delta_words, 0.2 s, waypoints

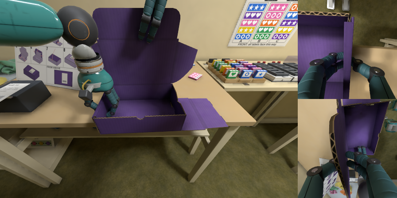R -8 44 333, -32 95 6, 2 7 -100, 1, tips 0 -14 144, 12 4 145, -12 5 145. L -146 257 261, -1 100 -1, -100 -1 -4, 3, tips 0 9 144, 12 -11 145, -12 -11 145. Base. Head 0 38. Camera 1043, 0 62 79, 100 0 0

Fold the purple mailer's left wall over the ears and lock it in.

R right 9 up 26 near 1 tipaway 0 open 11t500491501i500511501m500510500 L right 0 tipaway 0 close 3t500474484i500520491m500520491
